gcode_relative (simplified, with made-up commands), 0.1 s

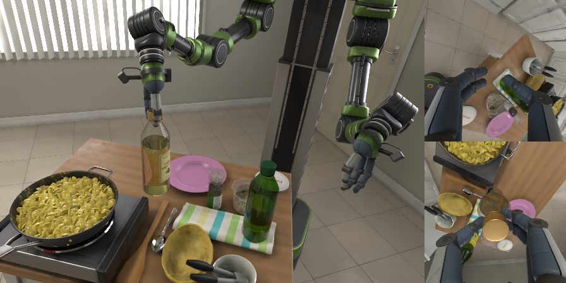R 824 -237 331, 0 0 -100, -73 -69 0, 25, tips 0 -24 144, 12 17 146, -12 19 147. L 694 288 225, 40 -10 -91, 78 -48 40, 28, tips 0 23 145, 12 -22 147, -12 -22 147. Camera 1449 206 725, -79 -34 -52, -43 90 7

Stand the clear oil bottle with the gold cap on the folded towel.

T1 G91 G1 X-1.6 Y21.0 Z-2.8 A0.0 B-0.2 C1.9 S9.7
